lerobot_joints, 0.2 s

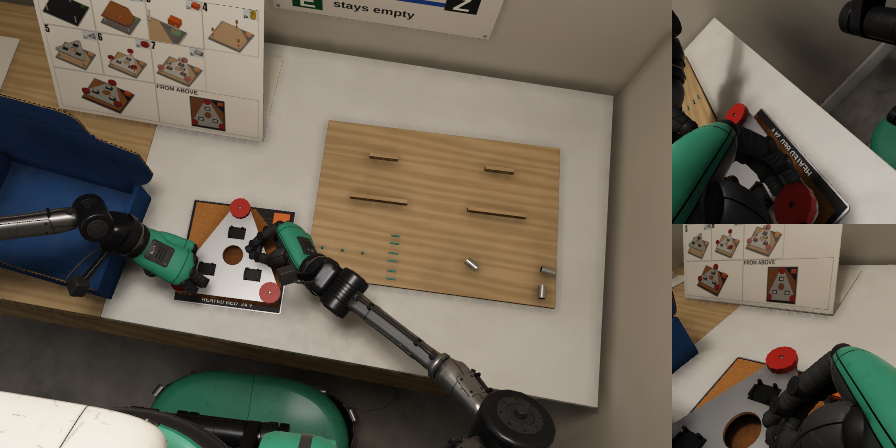R joints 41 58 -80 108 45 -9 70, 406 -55 49, -10 74 -66, 99 15 1, 0, tips 15 41 124, 23 50 125, 6 48 122, -10 41 60, -22 41 55. L joints 83 47 -113 108 111 -40 -63, 337 66 51, 0 0 -100, 26 97 0, 30, tips 17 -22 124, 25 -67 126, 7 -67 125, -10 -43 56, -22 -42 51. Torso joints 366. Base. Camera 124 -239 1146, 30 4 -95, 12 -99 0
{"right_j1.pos": 41.0, "right_j2.pos": 58.2, "right_j3.pos": -79.7, "right_j4.pos": 108.0, "right_j5.pos": 45.3, "right_j6.pos": -9.1, "right_j7.pos": 70.3, "right_grip.pos": 0, "right_thumb_x.pos": 15.4, "right_thumb_y.pos": 40.7, "right_thumb_z.pos": 123.9, "right_index_x.pos": 23.4, "right_index_y.pos": 50.1, "right_index_z.pos": 125.2, "right_middle_x.pos": 5.8, "right_middle_y.pos": 47.8, "right_middle_z.pos": 122.0, "right_ring_x.pos": -10.4, "right_ring_y.pos": 41.4, "right_ring_z.pos": 60.0, "right_little_x.pos": -21.5, "right_little_y.pos": 40.6, "right_little_z.pos": 54.7, "left_j1.pos": 83.0, "left_j2.pos": 47.0, "left_j3.pos": -113.3, "left_j4.pos": 107.6, "left_j5.pos": 110.8, "left_j6.pos": -40.0, "left_j7.pos": -63.2, "left_grip.pos": 32, "left_thumb_x.pos": 16.9, "left_thumb_y.pos": -21.9, "left_thumb_z.pos": 124.1, "left_index_x.pos": 24.7, "left_index_y.pos": -67.5, "left_index_z.pos": 125.6, "left_middle_x.pos": 6.5, "left_middle_y.pos": -66.9, "left_middle_z.pos": 125.1, "left_ring_x.pos": -9.8, "left_ring_y.pos": -42.9, "left_ring_z.pos": 55.7, "left_little_x.pos": -22.1, "left_little_y.pos": -42.1, "left_little_z.pos": 50.7, "t1.pos": 365.7, "forward.pos": 0.0, "left.pos": 0.0, "turn_left.pos": 0.0}

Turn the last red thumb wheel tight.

{"right_j1.pos": 40.7, "right_j2.pos": 57.7, "right_j3.pos": -80.5, "right_j4.pos": 106.8, "right_j5.pos": 45.3, "right_j6.pos": -9.0, "right_j7.pos": 70.0, "right_grip.pos": 0, "right_thumb_x.pos": 15.4, "right_thumb_y.pos": 44.4, "right_thumb_z.pos": 122.7, "right_index_x.pos": 23.6, "right_index_y.pos": 49.0, "right_index_z.pos": 125.2, "right_middle_x.pos": 5.7, "right_middle_y.pos": 50.3, "right_middle_z.pos": 124.4, "right_ring_x.pos": -10.5, "right_ring_y.pos": 41.4, "right_ring_z.pos": 59.8, "right_little_x.pos": -21.1, "right_little_y.pos": 40.6, "right_little_z.pos": 55.0, "left_j1.pos": 79.6, "left_j2.pos": 39.4, "left_j3.pos": -107.5, "left_j4.pos": 97.0, "left_j5.pos": 118.1, "left_j6.pos": -59.8, "left_j7.pos": -89.1, "left_grip.pos": 16, "left_thumb_x.pos": 16.2, "left_thumb_y.pos": -35.7, "left_thumb_z.pos": 121.2, "left_index_x.pos": 23.0, "left_index_y.pos": -59.2, "left_index_z.pos": 123.6, "left_middle_x.pos": 6.4, "left_middle_y.pos": -60.7, "left_middle_z.pos": 123.1, "left_ring_x.pos": -9.9, "left_ring_y.pos": -43.1, "left_ring_z.pos": 55.6, "left_little_x.pos": -21.8, "left_little_y.pos": -42.1, "left_little_z.pos": 50.6, "t1.pos": 365.3, "forward.pos": 0.1, "left.pos": -0.2, "turn_left.pos": 0.0}
